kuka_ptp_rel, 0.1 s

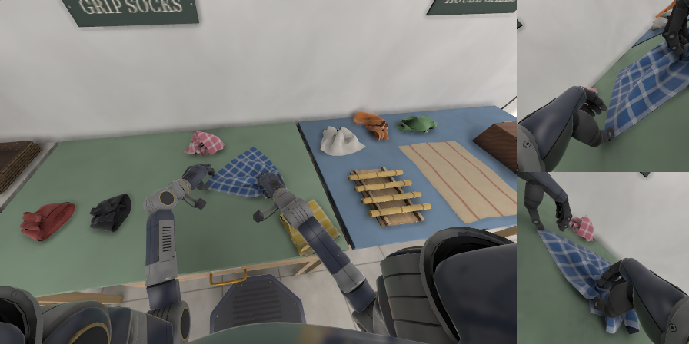R joints -74 -13 47 110 -8 -39 20, 478 -72 823, 42 12 -90, 86 25 44, 25, tips 16 27 124, 21 66 125, 4 67 125, -13 63 122, -28 65 109. L joints -1 5 8 98 37 -52 -43, 540 144 826, 39 -19 -90, -81 40 -43, 36, tips 15 -21 124, 21 -72 125, 4 -73 125, -12 -73 121, -28 -75 110. Torso joints 554. Base. Camera 106 -9 1409, 61 -7 -79, -12 -99 0

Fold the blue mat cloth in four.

R: PTP_REL {A1 -0.63, A2 1.24, A3 1.91, A4 -0.66, A5 2.16, A6 -0.17, A7 -3.11}
R: GRIP(26.3)
L: PTP_REL {A1 0.22, A2 -2.23, A3 0.24, A4 2.04, A5 0.01, A6 0.51, A7 0.44}
L: GRIP(40.7)
